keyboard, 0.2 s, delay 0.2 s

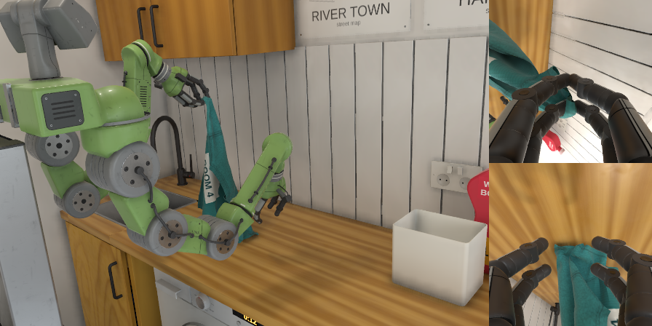R 25 517 1280, -18 91 39, -83 8 -56, 49, tips 18 -33 147, 18 33 147, -18 33 147, -18 -33 147. L -153 176 1445, 64 62 46, 33 -76 56, 0, tips 18 3 147, 18 -6 149, -18 -5 148, -18 10 148. Base. Camera 1567, -2 27 96, 100 8 0

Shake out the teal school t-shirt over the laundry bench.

R> a12 f9 w12 k3 q2 l2 x1 L> a14 f14 w13 i2 e1 j2
